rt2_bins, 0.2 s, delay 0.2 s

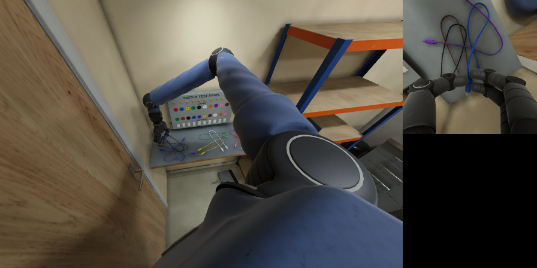R 803 -330 131, 8 -5 -100, -30 95 -7, 2, tips 0 -15 159, 15 8 159, -15 12 161. Base. Head -44 46. Camera 116 -63 912, 49 -48 -73, -70 -72 0

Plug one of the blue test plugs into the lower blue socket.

0 114 89 140 132 129 83 255 128 129 127 128 127 128 128 127 128 128 128 128 128 128
